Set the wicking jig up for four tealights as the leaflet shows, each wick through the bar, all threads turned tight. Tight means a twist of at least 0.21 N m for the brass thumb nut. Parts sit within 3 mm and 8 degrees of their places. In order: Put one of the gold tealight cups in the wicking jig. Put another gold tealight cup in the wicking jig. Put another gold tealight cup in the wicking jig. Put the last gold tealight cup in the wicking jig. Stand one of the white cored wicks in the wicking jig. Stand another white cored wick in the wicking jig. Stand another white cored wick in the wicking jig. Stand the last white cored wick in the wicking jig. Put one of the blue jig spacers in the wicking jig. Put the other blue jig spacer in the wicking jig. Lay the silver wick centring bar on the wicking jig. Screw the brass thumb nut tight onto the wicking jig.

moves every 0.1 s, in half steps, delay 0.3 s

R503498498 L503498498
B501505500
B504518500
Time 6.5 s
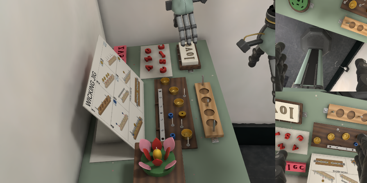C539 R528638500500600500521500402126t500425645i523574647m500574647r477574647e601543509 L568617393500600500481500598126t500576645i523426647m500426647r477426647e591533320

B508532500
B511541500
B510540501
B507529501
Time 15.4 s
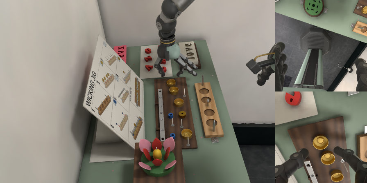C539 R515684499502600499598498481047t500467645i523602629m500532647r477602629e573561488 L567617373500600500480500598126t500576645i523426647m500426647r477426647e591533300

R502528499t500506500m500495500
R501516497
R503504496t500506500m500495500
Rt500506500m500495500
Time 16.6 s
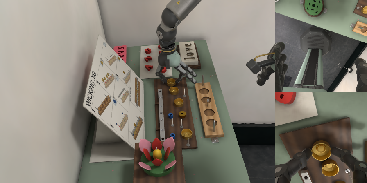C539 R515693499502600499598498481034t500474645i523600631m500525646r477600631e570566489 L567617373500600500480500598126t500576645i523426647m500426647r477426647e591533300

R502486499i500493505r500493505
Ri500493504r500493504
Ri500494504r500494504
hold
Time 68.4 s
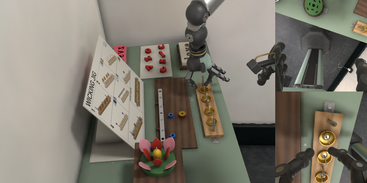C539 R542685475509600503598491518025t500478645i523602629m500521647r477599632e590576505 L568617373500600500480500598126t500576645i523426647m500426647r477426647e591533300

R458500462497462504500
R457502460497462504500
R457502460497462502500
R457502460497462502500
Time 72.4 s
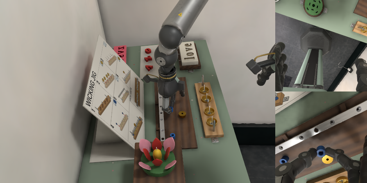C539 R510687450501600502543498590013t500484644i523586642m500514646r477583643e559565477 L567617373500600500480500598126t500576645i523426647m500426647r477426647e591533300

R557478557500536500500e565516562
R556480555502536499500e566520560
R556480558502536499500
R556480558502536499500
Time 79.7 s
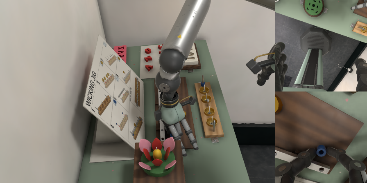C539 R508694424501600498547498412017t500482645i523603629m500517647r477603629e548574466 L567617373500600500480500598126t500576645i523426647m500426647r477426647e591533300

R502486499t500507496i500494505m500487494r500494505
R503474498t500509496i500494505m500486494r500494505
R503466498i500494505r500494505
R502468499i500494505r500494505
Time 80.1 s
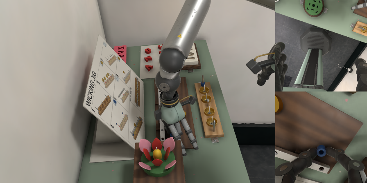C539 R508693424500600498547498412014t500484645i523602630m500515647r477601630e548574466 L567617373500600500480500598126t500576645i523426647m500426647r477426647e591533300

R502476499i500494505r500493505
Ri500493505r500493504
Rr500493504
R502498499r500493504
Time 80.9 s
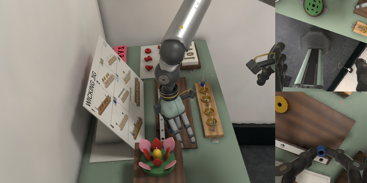C539 R508687424500600498547498412013t500484645i523589640m500515646r477586641e551570467 L567617373500600500480500598126t500576645i523426647m500426647r477426647e591533300

R538482502500472500500e514492517
R551478501500466500500
R558474502498466501500
R563474501499466498500
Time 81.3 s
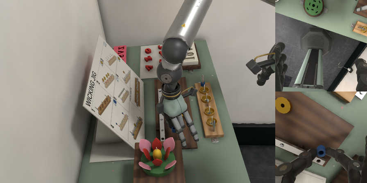C539 R511686424501600498556498417013t500484645i523586642m500515646r477579645e551569468 L567617373500600500481500598126t500576645i523426647m500426647r477426647e591533300

R564476500499466498500
R563478501500464500500
R563484501500466500500
R562488500499466498500
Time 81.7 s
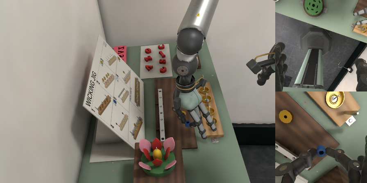C539 R523680424502600497575497434013t500484645i523586642m500515646r477579645e557565474 L568617373500600500480500598126t500576645i523426647m500426647r477426647e591533300

R560494501499466498500
R556496501500466500500
R543498499500470500500
R527500499501476497500
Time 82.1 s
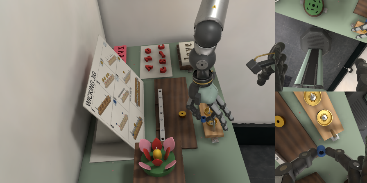C539 R536678424503600497590496456013t500484645i523586642m500515646r477579645e563562478 L567617373500600500480500598126t500576645i523426647m500426647r477426647e591533300

R513506499501486497500
R506512499
R503516498
R502520499
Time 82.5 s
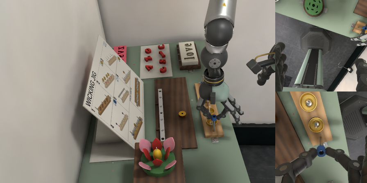C539 R544678425504600498597496475013t500484645i523586642m500515646r477579645e565561480 L568617373500600500480500598126t500576645i523426647m500426647r477426647e591533300

R502528499
R503536498
R503538496e479528496
R501536497
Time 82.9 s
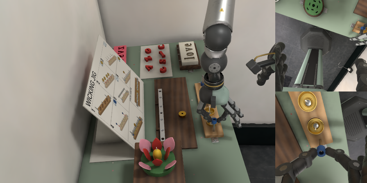C539 R544682425504600498597495476013t500484645i523586642m500515646r477579645e563562479 L567617373500600500480500598126t500576645i523426647m500426647r477426647e591533300

R502526499
R503516498
hold
hold
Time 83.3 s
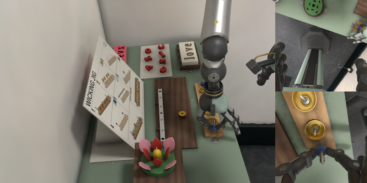C539 R544690425504600498597495476013t500484645i523586642m500515646r477579645e559568478 L567617373500600500481500598126t500576645i523426647m500426647r477426647e591533300

hold
R502500499t500504499m500493498
Rt500501500m500499500
R503500498t500499500m500501500
hold
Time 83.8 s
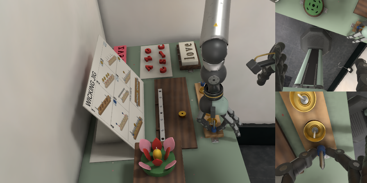C539 R544692425504600498597495476013t500484645i523586642m500515646r477579645e558569477 L567617373500600500480500598126t500576645i523426647m500426647r477426647e591533300

Rt500499499m500501499
Rt500499500
Rt500496500m500504500
R502494499t500495500
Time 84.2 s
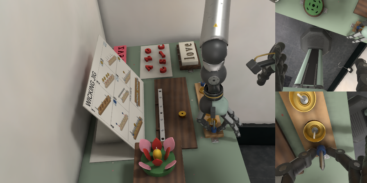C539 R544692425504600498597496476016t500483645i523586642m500516647r477579645e557569477 L567617373500600500480500598126t500576645i523426647m500426647r477426647e591533300

R502484499
R502472499t500498500i500506496r500509495
R502454499i500511492r500515491
R502436499i500511492r500517490
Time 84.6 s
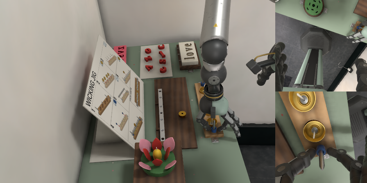C539 R544692425504600498597495476021t500480645i523586642m500519646r477579645e558569477 L567617373500600500480500598126t500576645i523426647m500426647r477426647e591533300

R500430500501496502500i500511491r500515490
R496434505501492502500r500510493
R484454512501484502500i500505495r500506495
R472474516501478502500
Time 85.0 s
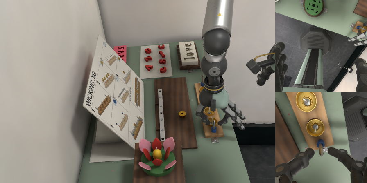C539 R544683425504600498597495476025t500478645i523594636m500520647r477591638e562564479 L567617373500600500480500598126t500576645i523426647m500426647r477426647e591533300

R472488516503476501500
R479496512503480501500
R491498505501488502500i500501500
hold
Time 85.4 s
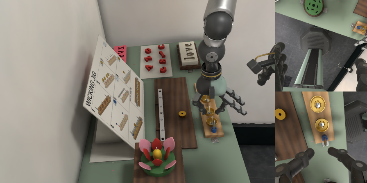C539 R540673427503600498599497487025t500478645i523601630m500520647r477601631e568559482 L568617373500600500480500598126t500576645i523426647m500426647r477426647e591533300

hold
R502498499
hold
Rt500492503i500496503m500508502r500498502
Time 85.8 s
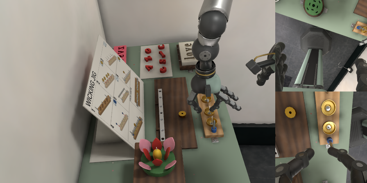C539 R537673429502600500600498496025t500478645i523603629m500520647r477601631e568558481 L567617373500600500480500598126t500576645i523426647m500426647r477426647e591533300

Rt500477505i500488509m500522504r500489508
Rt500457503i500482513m500540503r500483512
Rt500456499i500477513m500542499r500478513
Rt500464495i500481510r500482509
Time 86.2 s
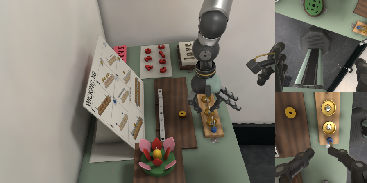C539 R537673429502600500600498496027t500477645i523602630m500521647r477601631e568558481 L567617373500600500480500598126t500576645i523426647m500426647r477426647e591533300

Rt500480495m500519495
Rt500489496m500510497
Rt500495498r500498501
Rt500499499i500497500m500499499r500497500
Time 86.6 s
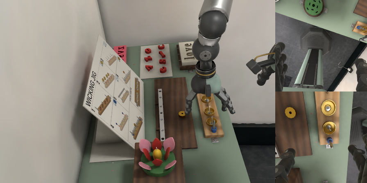C539 R537673429502600500600498496112t500435648i523579645m500564649r477580644e568558481 L567617373500600500480500598126t500576645i523426647m500426647r477426647e591533300

R500498500t500504499i500494500m500494500r500494500
R495500503t500508500i500492500m500490500r500491500
R492502507t500510500i500490500m500490500r500490500
R492504507t500510500i500490500m500489500r500490500
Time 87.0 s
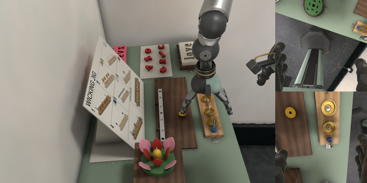C539 R537673429502600500600498496126t500426645i523574647m500573646r477574646e568558481 L567617373500600500480500598126t500576645i523426647m500426647r477426647e591533300

R486504508t500508500i500489500m500489500r500489500
R479506512t500507500i500489500m500489500r500489500
R475508516t500506500i500489500m500489500r500489500
R468510520t500507500i500489500m500489500r500489500
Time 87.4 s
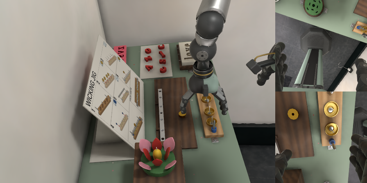C539 R536673430502600500600498496108t500436645i523562647m500561647r477562647e567559481 L567617373500600500480500598126t500576645i523426647m500426647r477426647e591533300

R464512522t500507499i500489500m500488500r500488500
R463512523t500508499i500489500m500488500r500488500
R461512524t500509500i500488500m500488500r500488500
R459512525t500510500i500488500m500488500r500488500
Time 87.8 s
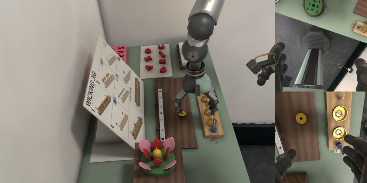C539 R530675434502600500600498496087t500443646i523549647m500548647r477549647e566560481 L567617373500600500480500598126t500576645i523426647m500426647r477426647e591533300

R459512525t500510500i500488500m500488500r500488500
R459514525t500510500i500488500m500488500r500488500
R457514526t500510500i500489500m500495500r500489500e483518494
R457514526t500511500i500494500m500495500r500495500
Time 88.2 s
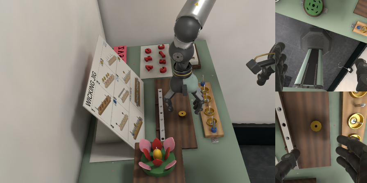C539 R520678440503600500600497496065t500452645i523536647m500534647r477535647e564562480 L567617373500600500480500598126t500576645i523426647m500426647r477426647e591533300

R457514526t500512500i500495500m500496500r500496500
R461512524t500512500
R465510520t500506500m500499500r500499500
R471508518t500507498i500496499m500496499r500495499
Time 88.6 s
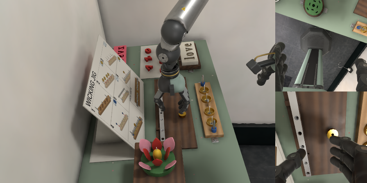C539 R511682446503600500600497496044t500463645i523523647m500524647r477523647e560565478 L567617373500600500480500598126t500576645i523426647m500426647r477426647e591533300

R480506514t500502500i500500499m500499500r500499500
R486504508t500505500m500501500
R493500504t500507498i500498499m500498499r500498499
Rt500515495i500493498m500493498r500493498
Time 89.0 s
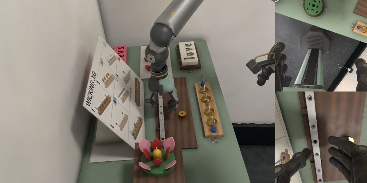C539 R503685451503600500600497496031t500472645i523521647m500521647r477521647e557567475 L567617373500600500480500598126t500576645i523426647m500426647r477426647e591533300

R502498499t500501500i500501500m500501500r500501500
Ri500503501
R502500499
R503510498
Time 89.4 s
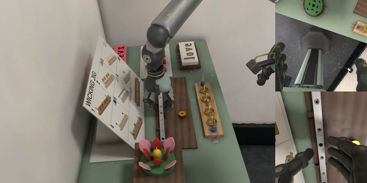C539 R500686452502600500600498496021t500480643i523518645m500518646r477518646e556568474 L567617373500600500480500598126t500576645i523426647m500426647r477426647e591533300

R503522498498500501500
R503530498
R501528497t500501500i500499500m500499500r500499500
R503522496t500504500i500496500m500496500r500496500
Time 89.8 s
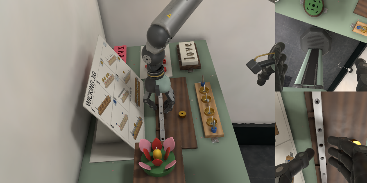C539 R500687452502600500600498496025t500478644i523521646m500521646r477520646e555569474 L567617373500600500480500598126t500576645i523426647m500426647r477426647e591533300

R503512496
R503504498t500504500i500496500m500496500r500496500
Rt500504500i500496500m500496500r500496500
R503498501t500504500i500496500m500496500r500496500
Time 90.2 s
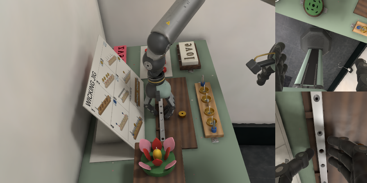C539 R500693452502600500600498496024t500478645i523520646m500520646r477520646e554572474 L567617373500600500480500598126t500576645i523426647m500426647r477426647e591533300

Rt500504500i500496500m500496500r500496500
Rt500499500i500495500m500496500r500501500
Rt500504498i500498499m500498499r500498499
Rt500514494i500494497m500494497r500493497
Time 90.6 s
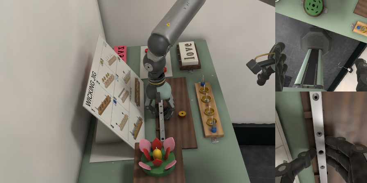C539 R500694452502600500600498496015t500483645i523515646m500515646r477515646e553573474 L568617373500600500480500598126t500576645i523426647m500426647r477426647e591533300

Rt500524488i500490495m500489495r500488495
R503492498t500526487i500488495m500488495r500487495
R503484498t500524488i500487495r500487495
R502472499m500487495r500486495
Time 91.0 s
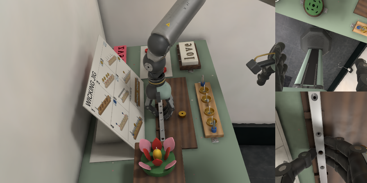C539 R500694452502600500600498496012t500484644i523513646m500514646r477514646e553573474 L567617373500600500480500598126t500576645i523426647m500426647r477426647e591533300

R503464498
R503466498
R502476499
R502486499
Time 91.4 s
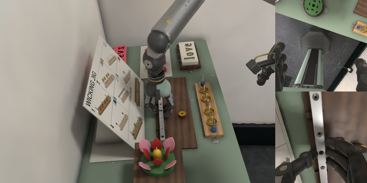C539 R500690452502600500600498496010t500486644i523513646m500514646r477514646e554571474 L567617373500600500480500598126t500576645i523426647m500426647r477426647e591533300

hold
hold
hold
R513494499
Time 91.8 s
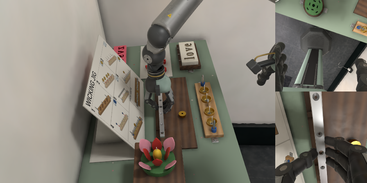C539 R501686452502600499600498496010t500486644i523513646m500514646r477514646e556568475 L567617373500600500480500598126t500576645i523426647m500426647r477426647e591533300

R531488501
R556482505499500498500
R578476509
R591472511501500497500e555492554
R594474509
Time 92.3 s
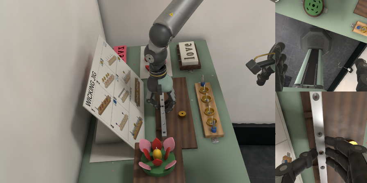C539 R503686452502600499600498496010t500486644i523513646m500514646r477514646e558568477 L567617373500600500481500598126t500576645i523426647m500426647r477426647e591533300

R594478509500500496500
R593484510
R593490510
R586494509500500496500
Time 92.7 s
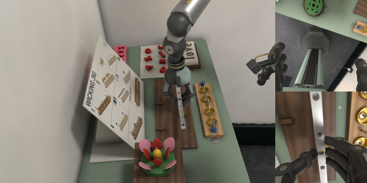C539 R521681454503600499600497496010t500486644i523513646m500514646r477514646e570566488 L568617373500600500481500598126t500576645i523426647m500426647r477426647e591533300

R565498505
R540498503
R521498500
hold
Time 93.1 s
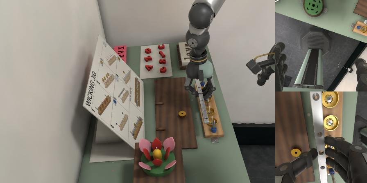C539 R540679456506600498600494497010t500486644i523513646m500514646r477514646e584569500 L567617373500600500480500598126t500576645i523426647m500426647r477426647e591533300

hold
hold
hold
hold
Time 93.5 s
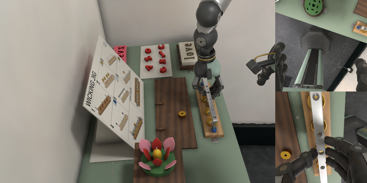C539 R546679456507600498600493497010t500486644i523513646m500514646r477514646e588571502 L567617373500600500480500598126t500576645i523426647m500426647r477426647e591533300

R504504500501500497500
R504510500500500496500
R502514499
R502514499
R503512498
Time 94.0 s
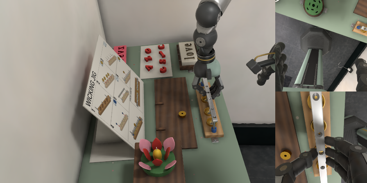C539 R546680456507600498600492497010t500486644i523513646m500514646r477514646e587571502 L568617373500600500480500598126t500576645i523426647m500426647r477426647e591533300

R503508498
hold
R502500499t500522489r500485494
hold
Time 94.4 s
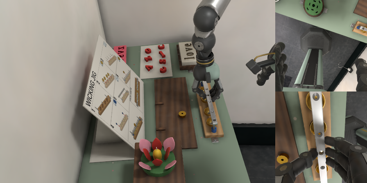C539 R546683456509600498600491497010t500486644i523513646m500514646r477514646e585572501 L567617373500600500480500598126t500576645i523426647m500426647r477426647e591533300

hold
R503502498
R503506501
R503504501
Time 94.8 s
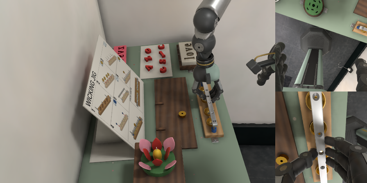C539 R546684456509600498600491497010t500486644i523513646m500514646r477513646e584572501 L567617373500600500481500598126t500576645i523426647m500426647r477426647e591533300

hold
hold
R502502499
R502506499
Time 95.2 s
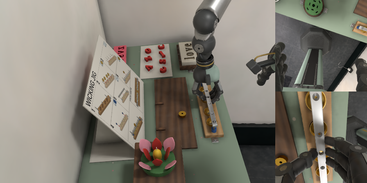C539 R546685456509600498600491497010t500486644i523513646m500513646r477513646e584573501 L567617373500600500480500598126t500576645i523426647m500426647r477426647e591533300

R502508499
R502510499
R502512499
R503512498
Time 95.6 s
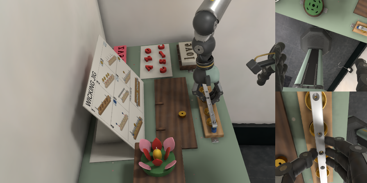C539 R546687456509600498600491497010t500486644i523513646m500513646r477513646e584573501 L567617373500600500480500598126t500576645i523426647m500426647r477426647e591533300

R503510498
R502508499
hold
hold
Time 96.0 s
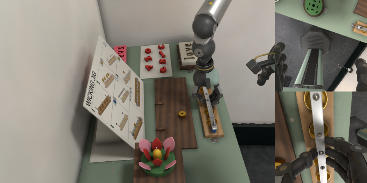C539 R546690456509600498600491497010t500486644i523513646m500513646r477513646e582574500 L567617373500600500480500598126t500576645i523426647m500426647r477426647e591533300

hold
hold
R503500498t500511496i500493498m500493498r500492497
Rt500501500i500499500m500499500r500499500
R502500499t500499500i500501500m500501500r500501500
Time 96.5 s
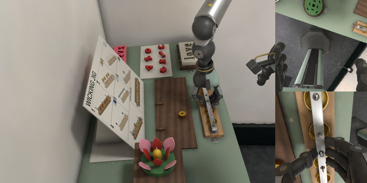C539 R546691457509600498600491497010t500486644i523513646m500513646r477513646e581574500 L567617373500600500480500598126t500576645i523426647m500426647r477426647e591533300

hold
Rt500500499i500501499m500501499r500501499
Rt500499500i500501500m500501500r500501500
Rt500497500i500504500m500503500r500503500
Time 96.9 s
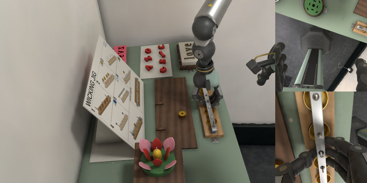C539 R546691456509600498600491497013t500484644i523515647m500515647r477515647e581575500 L567617373500600500480500598126t500576645i523426647m500426647r477426647e591533300

R503494498t500497500i500503500m500503500r500503500
R504484500r500502500
R503472501t500498500i500502500m500502500r500502500
R499452498501500502500
R497436495502500503500t500498500
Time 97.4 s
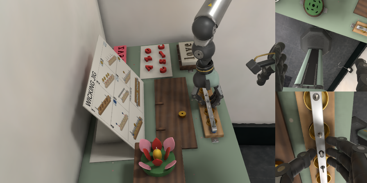C539 R546690457509600498600491497019t500481644i523518646m500518646r477518646e581574500 L567617373500600500480500598126t500576645i523426647m500426647r477426647e591533300

R493434495503500505500m500501500r500501500
R488442495504500507500t500499500
R488462495502500508500t500499501
R493480495
